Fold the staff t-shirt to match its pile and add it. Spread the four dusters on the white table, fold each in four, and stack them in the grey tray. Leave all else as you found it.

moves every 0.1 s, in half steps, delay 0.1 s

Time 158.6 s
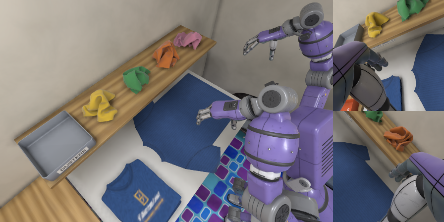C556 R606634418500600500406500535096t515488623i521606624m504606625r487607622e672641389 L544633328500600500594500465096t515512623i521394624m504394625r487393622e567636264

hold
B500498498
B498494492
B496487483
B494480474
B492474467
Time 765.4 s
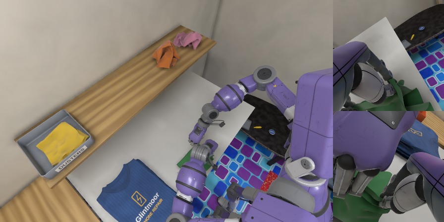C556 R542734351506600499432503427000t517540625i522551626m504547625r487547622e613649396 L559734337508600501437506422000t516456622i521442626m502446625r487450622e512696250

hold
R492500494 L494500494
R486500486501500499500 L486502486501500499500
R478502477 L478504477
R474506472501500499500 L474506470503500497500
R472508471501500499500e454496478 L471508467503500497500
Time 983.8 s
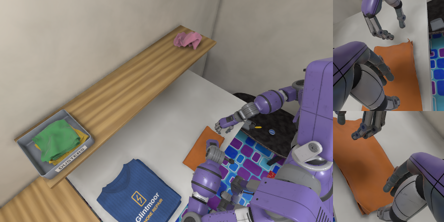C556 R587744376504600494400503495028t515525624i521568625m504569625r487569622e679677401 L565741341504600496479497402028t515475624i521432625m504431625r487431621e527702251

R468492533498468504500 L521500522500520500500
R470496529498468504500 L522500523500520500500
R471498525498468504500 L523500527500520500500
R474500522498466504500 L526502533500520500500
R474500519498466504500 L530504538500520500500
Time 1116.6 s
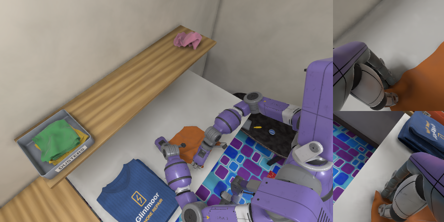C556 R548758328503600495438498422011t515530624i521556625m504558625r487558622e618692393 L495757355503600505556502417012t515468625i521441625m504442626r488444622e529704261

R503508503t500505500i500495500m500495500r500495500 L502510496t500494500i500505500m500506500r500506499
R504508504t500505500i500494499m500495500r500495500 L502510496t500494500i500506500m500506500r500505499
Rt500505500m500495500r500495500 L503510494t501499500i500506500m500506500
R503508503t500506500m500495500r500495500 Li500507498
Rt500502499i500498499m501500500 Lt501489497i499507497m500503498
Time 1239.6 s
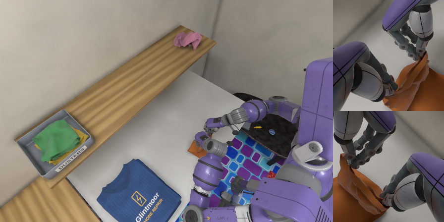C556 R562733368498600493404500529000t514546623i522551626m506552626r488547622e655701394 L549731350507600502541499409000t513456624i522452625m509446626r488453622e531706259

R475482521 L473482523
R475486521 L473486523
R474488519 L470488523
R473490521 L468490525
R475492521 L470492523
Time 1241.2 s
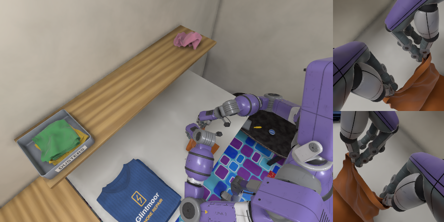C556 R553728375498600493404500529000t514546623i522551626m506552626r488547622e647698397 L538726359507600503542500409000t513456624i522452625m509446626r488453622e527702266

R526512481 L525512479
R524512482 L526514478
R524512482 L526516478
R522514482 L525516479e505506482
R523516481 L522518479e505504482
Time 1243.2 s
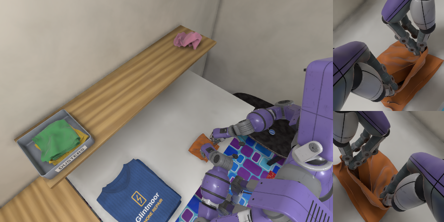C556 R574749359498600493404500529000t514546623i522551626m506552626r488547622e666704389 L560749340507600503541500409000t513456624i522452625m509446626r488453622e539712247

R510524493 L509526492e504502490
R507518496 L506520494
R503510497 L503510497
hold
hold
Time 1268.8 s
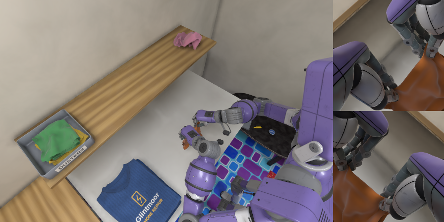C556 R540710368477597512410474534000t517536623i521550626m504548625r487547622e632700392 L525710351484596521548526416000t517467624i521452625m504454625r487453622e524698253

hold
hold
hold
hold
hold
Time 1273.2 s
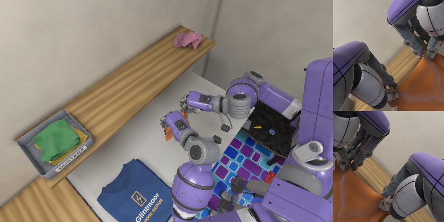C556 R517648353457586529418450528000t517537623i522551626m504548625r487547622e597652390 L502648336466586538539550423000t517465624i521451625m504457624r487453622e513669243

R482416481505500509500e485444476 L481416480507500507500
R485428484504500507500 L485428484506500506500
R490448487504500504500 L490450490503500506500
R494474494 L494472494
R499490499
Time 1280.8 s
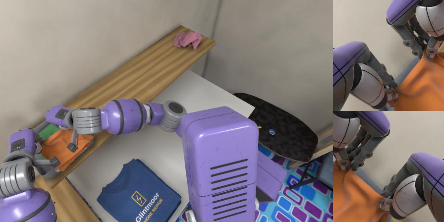C556 R402643331465591522414460531000t517537623i522551626m504548626r487547622e504641338 L387643314474591531543540419000t517465624i521450625m504457624r487453622e424660226

R470526526497500497500 L470526526497500497500
R471528525497500497500e493496487 L470526526497498497500
R471528525497500497500e495490486 L471528525497498497500
R471528525e489486483 L473530523497500497500
R473530523497500497500e492492480 L473532523
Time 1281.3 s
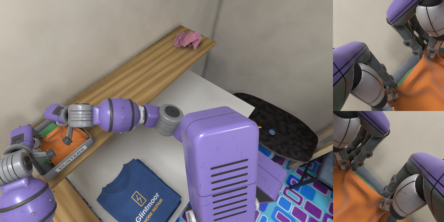C556 R394651337469593519412464532000t517537623i522551626m504548626r487547622e501641334 L379651320477593528545536418000t517465624i521450625m504457624r487453622e425660232

R475530521e489492480 L474530522499500499500
R478528518497500497500e489496477 L478526518497500497500
R486518514e493496484 L486518511
R493510507 L494512506
hold
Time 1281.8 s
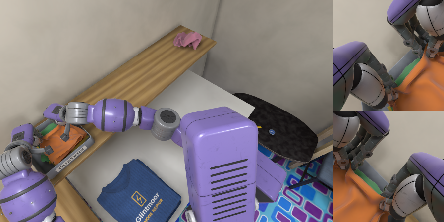C556 R389658342471594517412466533000t517537623i522551626m504548626r487547622e498639329 L374657324479594526546534418000t517465623i521450625m504457624r487453622e426660238

hold
hold
L499500501
R499502501 L499502501
R497506500 L497504503
R496508501497500500500 L496508501
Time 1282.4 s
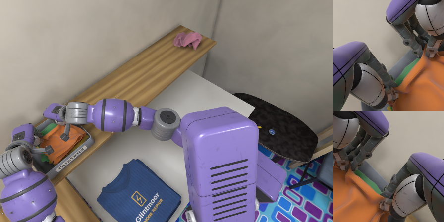C556 R389658342471594517412466533000t517537623i522551626m504548626r487547622e498639329 L374658325478594527546534418000t517465624i521450625m504457624r487453622e426660238

R496510504e499496496 L496510501499500499500
R496510504e499494496 L496512501
R497510503e497496497 L496510504
R497514503499500499500e494500494 L496512504
R496512504e496500493 L496510504
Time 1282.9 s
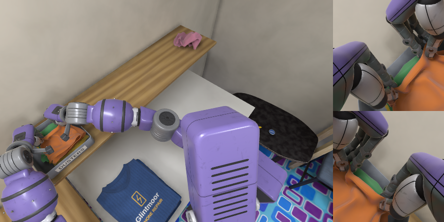C556 R388660342471594516412467533000t517537623i522551626m504548626r487547622e497639327 L373660325479594526546533417000t517465624i521450625m504457624r487453622e427661238

R494512503e496502493 L494514503499500499500
R496508501 L496510501
R497508503 L496508501
R497504503 L499504501
L499504501
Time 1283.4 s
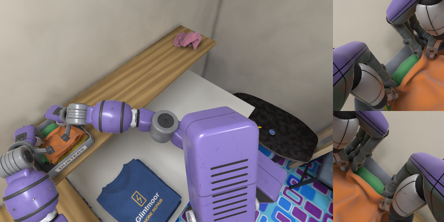C556 R387663343471594516412467533000t517537623i522551626m504548626r487547622e496639326 L372663326480594526546532417000t517465624i521450625m504457624r487453622e427661239

hold
hold
R500502500 L500500500
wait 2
R500500500
hold
R500498500t503536481i497475487m501489493r500502500 L500498500t503463481i497524487m501506495r500498500
R500494500t501520492i499492496m500500497r500509501 L500494500t501480491i499507496m500495499r500491500
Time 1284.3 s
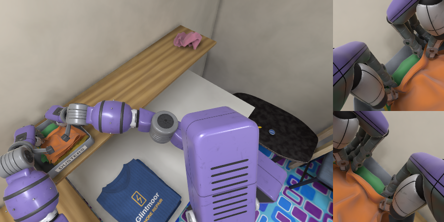C556 R387663343471594516412467533000t517537623i522551626m504548626r487547622e496639326 L372663326480594526546532417000t517465624i521450625m504457624r487453622e427662239

R500490500t499499499i500509499m500512499r500513501 L501490499t498501499i500490499m500484501r500485500
R501490499t498490501i500516500m500517500r500514500 L501490499t498509501i500484501m500480502r500484500
R501490499t498487502i499516499m500517500r501509499 L500490500t498513502i499485499m500481501r501488500
R500492500t498489502i499511500m500510501r500508499 L500492500m500489501
R500492500t499496501i500502500m500503501 L501490501t500503501i500498500m500497501r500497500
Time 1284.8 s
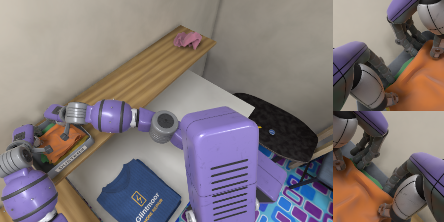C556 R387661343471594516412467533023t515528624i521567625m504566625r488563622e496638326 L372661326480594526546532417022t515472624i521434625m504434625r488435622e427660239

R501492499t500501500i500498500m500499500 L501490499i500501500
R501490499t500501500 L501490499m500501500
R501488499 L501490499i500501500
R501486499499500499500 L503488500
R501484499 L501484499
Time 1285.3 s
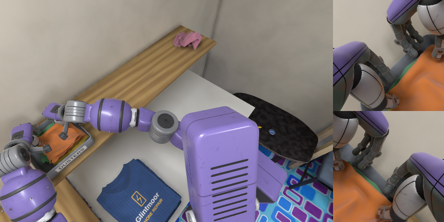C556 R387658343471594516411467533025t515527625i521566625m504567625r487567621e496637325 L372658326480594526546532417024t515473625i521434625m504433625r487433622e427659240

R501482499 L501480499
R501478499 L501476499
R503476497 L503476500
R503476497 L503478497
R501482499 L503482497
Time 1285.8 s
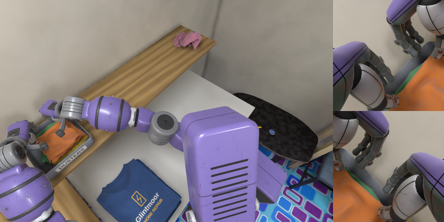C556 R388653342472595515411468533025t515527625i521566625m504567625r487567621e496634322 L373653325480594526546532417024t515473625i521434625m504433625r487433622e427656241

R500490500
hold
L499500501
hold
hold
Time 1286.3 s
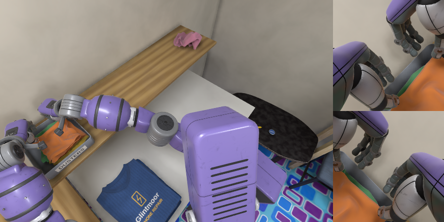C556 R388651342472595515411468533025t515527625i521566625m504567625r487567621e495633320 L373651325480595526546532417024t515473625i521434625m504433625r487433622e427655241

R511490495499500499500 L509490492500500497500
R526478487497500497500 L519480482497498494500
R544466483497500494500e535472555 L532470473494498494500
R559464477496500493500e542466556 L542466469493500493500
R569464476496500496500e554466565 L545466463493498493500
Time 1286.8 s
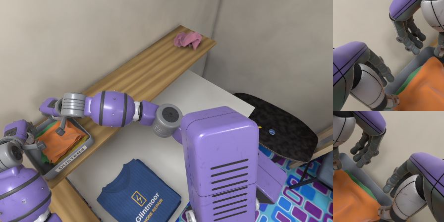C556 R394646340474596514411471534025t515527625i521566625m504567625r487567621e499630327 L378647321482596523548529417024t515473625i521434625m504433625r487433622e426653239

R571474476496498498500 L543474464496494493500
R573480481499496501500 L543478467497492494500
R574476482498496504500 L543476467499490496500e495494474
R580480485498496504500 L545482469496490496500e496494476
R582482488498496504500 L545484469496490496500e496492479
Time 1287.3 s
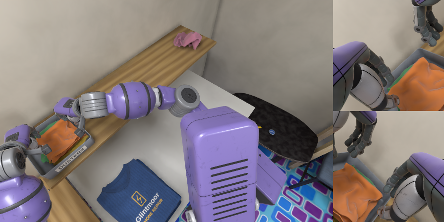C556 R413640334472595512411469533025t515527625i521566625m504567625r487567621e514625344 L389640312485597520554525420024t515473625i521434625m504433625r487433622e425652233

R582488491498496504500 L543486470496490496500
R581490495498498504500 L540488473499490496500
R568494496500498503500 L533492480499492496500
R551496498500498503500 L524498485497494497500
R527498499 L512500492
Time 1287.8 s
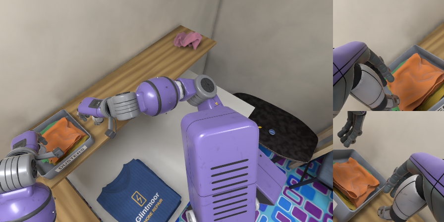C556 R432637332467594512411465530025t515527625i521566625m504567625r487567621e530625356 L399637305487598517562521424024t515473625i521434625m504433625r487433622e424651229

R508500500 L503500497
hold
hold
hold
hold
hold
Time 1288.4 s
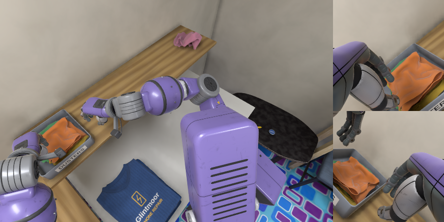C556 R434637332467594511411465530025t515527625i521566625m504567625r487567621e533625357 L400637304487598516562520424024t515473625i521434625m504433625r487433622e424651228

L501498501
hold
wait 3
B500498500
B500495500
B500492500
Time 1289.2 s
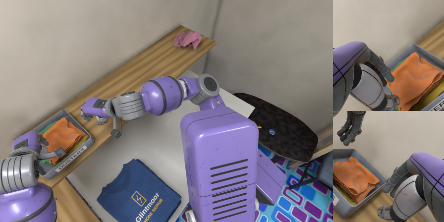C556 R434637332467594511411465530025t515527625i521566625m504567625r487567621e533625358 L401637305487598516562520424024t515473625i521434625m504433625r487433622e424651229

B500490500
B500487500
B500484501
B499482501
B499480501
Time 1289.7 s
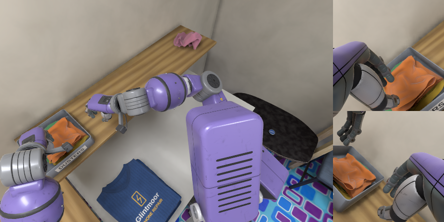C556 R438637336467594511411465530025t515527625i521566625m504567625r487567621e537625362 L404637309487598516562520424024t515473625i521434625m504433625r487433622e428651233

B499478500
L500500500 B500476500
B500473500
B500471501
B499469501
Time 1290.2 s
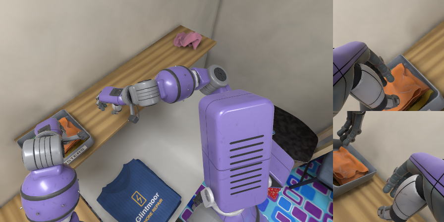C556 R446637345467594511411465530025t515527625i521566625m504567625r487567621e544625371 L412637317487598516562520425024t515473625i521434625m504433625r487433622e436651242

B499468501
B500466501
B500464501
B499463501
B499462501
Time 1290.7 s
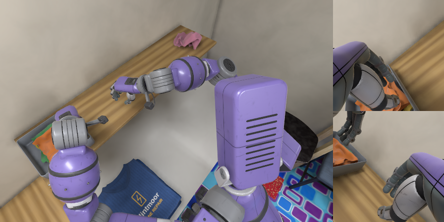C556 R457637357467594511411465530025t515527625i521566625m504567625r487567621e555625383 L423637329487598516563520425024t515473625i521434625m504433625r487433622e448651254

B499460501
B500460501
B500460501
B499459501
B499458501
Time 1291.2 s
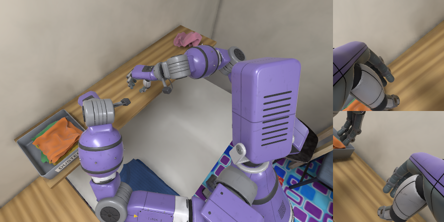C556 R470637372467594511411465529025t515527625i521566625m504567625r487567621e569625399 L437637344487598516563520425024t515473625i521434625m504433625r487433622e461651269

B499457501
B499457501
B499458501
B500459501
B500459501
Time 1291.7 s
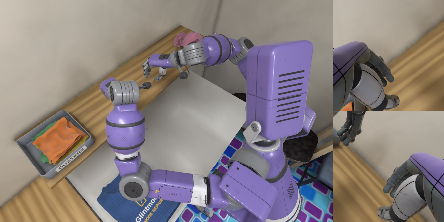C556 R485637388467594511411465529025t515527625i521566625m504567625r487567621e583625415 L451637360487598516563520425024t515473625i521434625m504433625r487433622e476651285

B499459501
B499459500
B499460500
B500461501
B500463501
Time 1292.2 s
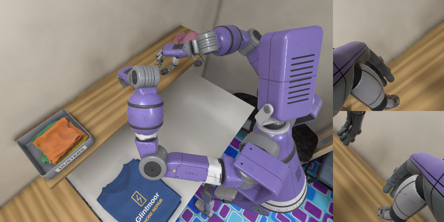C556 R498637404467594511411465529025t515527625i521566625m504567625r487567621e596625431 L465637376487598516563520425024t515473625i521434625m504433625r487433622e490651300

B499464501
B499466501
B499467501
B500469501
B500471501
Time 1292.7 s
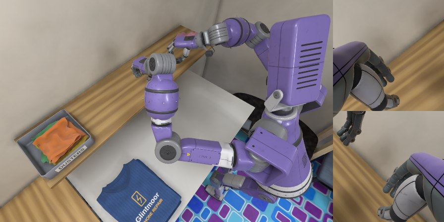C556 R510637417467594511411465529025t515527625i521566625m504567625r487567621e608625444 L477637389487598516564520426024t515473625i521434625m504433625r487433622e502651313

B500473501
B499475500
B499477500
B500479500
B500482501
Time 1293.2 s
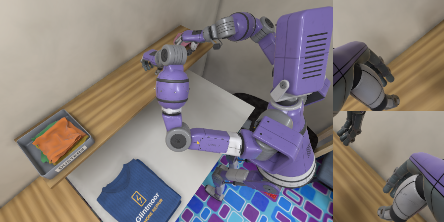C556 R519637427467594511411465528025t515527625i521566625m504567625r487567621e617625455 L486637399487598516564520426024t515473625i521434625m504433625r487433622e511651324

B500485501
B500487500
B500490500
B499492500
B500495500
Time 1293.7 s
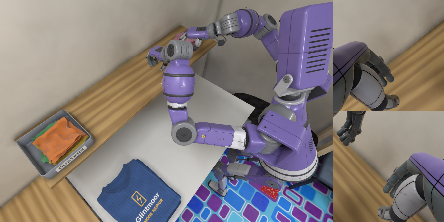C556 R524637433467594511411465528025t515527625i521566625m504567625r487567621e622625460 L491637405487598516564520426024t515473625i521434625m504433625r487433622e516651329

hold
hold
hold
hold
hold
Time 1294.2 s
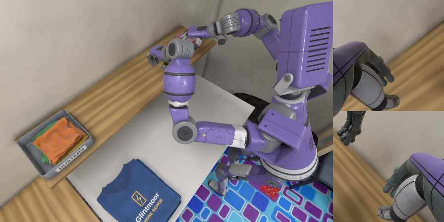C556 R524637434467594511411465528025t515527625i521566625m504567625r487567621e622625461 L491637406487598516564520426024t515473625i521434625m504433625r487433622e517651330

hold
hold
R512500513500502500500t500499500i500501500m500501500r500501500 L508500509500502500500t500501500i500499500
R527498532499504499500t500493500i500507500m500507500r500507500 L519498520500504500500t500506500i500494500m500494500r500494500
R547498552497506497500i500508500m500508500r500508500 L533496535501506501500t500508500i500492500m500492500r500492500
